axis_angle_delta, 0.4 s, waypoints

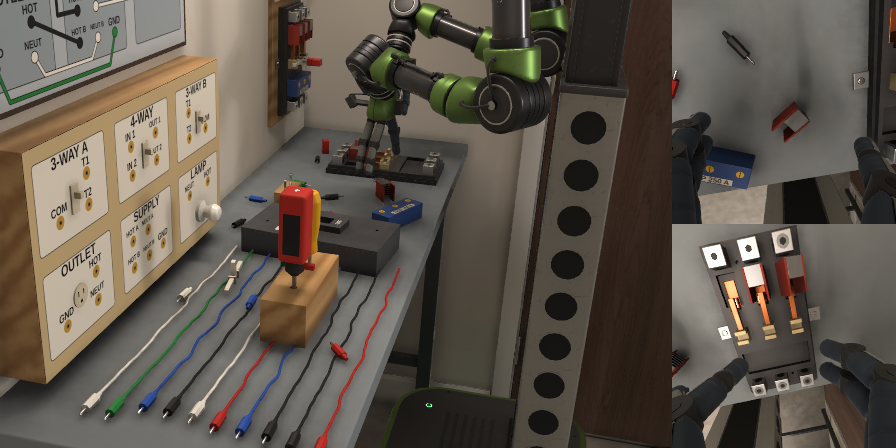R 303 -215 988, -2 -6 -100, -11 -99 6, 65, tips 0 -42 145, 12 41 147, -12 40 147. L 288 1 945, 0 -3 -100, -27 -96 2, 126, tips 0 75 146, 12 -74 146, -12 -74 147. Base. Camera -35 1703 1492, 22 -90 -38, -97 -25 4

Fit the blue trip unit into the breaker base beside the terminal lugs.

right position: 7.5 -4.2 -3.4; rotation: 0.69 -0.66 -0.28 4.0; gripper: 6.5; thumb: 0.0 0.0 0.0; index: 0.0 0.0 0.0; middle: 0.0 0.0 -0.1
left position: -5.6 10.9 -1.9; rotation: 0.21 -0.02 -0.98 8.5; gripper: 12.6; thumb: 0.0 0.0 0.0; index: 0.0 0.0 0.1; middle: 0.0 0.0 0.0
base: 0.0 0.0 0.0
